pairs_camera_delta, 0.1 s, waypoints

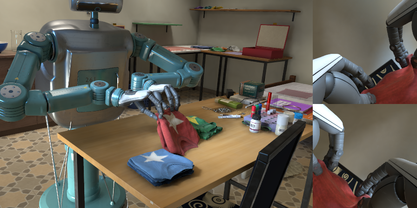R 6 40 1019, 66 74 8, 69 -56 -46, 0, tips 9 41 123, 23 51 124, 3 57 126. L 59 20 1098, 42 85 -33, -59 52 62, 2, tips 16 -38 124, 26 -54 124, 5 -57 125. Base. Camera 440, 4 -96 -28

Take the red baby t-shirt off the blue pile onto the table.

R: position x=-19 y=+11 z=+14 rotation rx=-0.6 ry=+0.0 rz=-0.5 grip=+1 thumb thumb_x=+9 thumb_y=+28 thumb_z=-13 index index_x=-3 index_y=-16 index_z=-8 middle middle_x=+2 middle_y=-11 middle_z=-6 | L: position x=-19 y=+11 z=+15 rotation rx=-0.4 ry=+0.4 rz=-1.0 grip=-2 thumb thumb_x=+3 thumb_y=-28 thumb_z=-13 index index_x=-6 index_y=+15 index_z=-8 middle middle_x=+0 middle_y=+9 middle_z=-5 | base forward=+0 left=+0 turn_left=+0.0
